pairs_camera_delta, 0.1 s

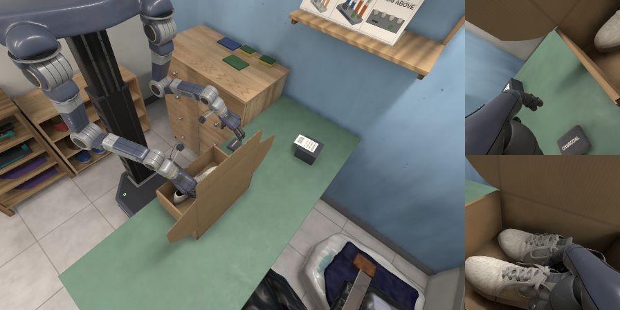R -169 134 1062, 20 30 93, 74 57 -34, 33, tips 15 23 124, 21 74 125, 4 68 126, -12 70 121, -27 88 110. L -4 -112 1176, 6 40 91, -84 -48 27, 96, tips 15 12 123, 23 -106 124, 6 -106 125, -10 -40 66, -21 -39 60. Base. Camera 1769, 8 -60 -79

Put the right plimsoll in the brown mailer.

R: position x=-2 y=+9 z=+11 rotation rx=+0.0 ry=+0.2 rz=+0.0 grip=-15 thumb thumb_x=+0 thumb_y=+26 thumb_z=-8 index index_x=+0 index_y=-10 index_z=-2 middle middle_x=+1 middle_y=-13 middle_z=-5 ring ring_x=+1 ring_y=-3 ring_z=-1 little little_x=+0 little_y=+1 little_z=+0 | L: position x=+0 y=+0 z=+0 thumb thumb_x=+0 thumb_y=+0 thumb_z=+0 index index_x=-1 index_y=+0 index_z=+0 middle middle_x=+0 middle_y=+0 middle_z=+0 ring ring_x=+0 ring_y=+0 ring_z=+0 little little_x=+0 little_y=+0 little_z=+0 | base forward=+0 left=+0 turn_left=+0.0
